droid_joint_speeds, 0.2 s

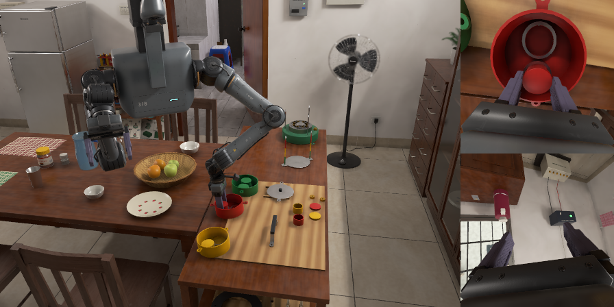R joints 49 -3 2 103 -16 -101 13, 674 -225 621, 78 0 -62, 0 100 0, 94. L joints 44 47 -110 115 -52 -55 28, 190 222 49, 6 10 -99, 86 -51 0, 52. Torso joints 563. Base. Camera 1742 -196 1144, -85 26 -46, 31 95 -3

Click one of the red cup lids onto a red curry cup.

[0.00, 0.00, 0.00, 0.00, 0.00, 0.00, 0.00, 0.00, 0.00, 0.00, 0.00, 0.00, 0.00, 0.00, 0.00, 0.32, 0.000, 0.000, 0.000, 0.00]
